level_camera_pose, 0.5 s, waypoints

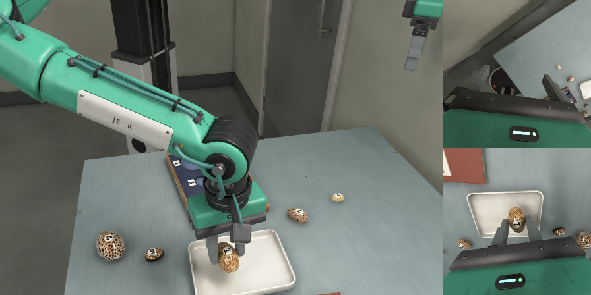R 7 498 411, 0 100 1, -94 0 -34, 35. L 413 303 775, 0 100 0, -50 0 -87, 110. Camera 1412, 0 58 82, 100 0 0
R502625353500600501406500466035 L603576444500600500450500413110

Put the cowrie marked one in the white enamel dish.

R501627352500600500406500466029
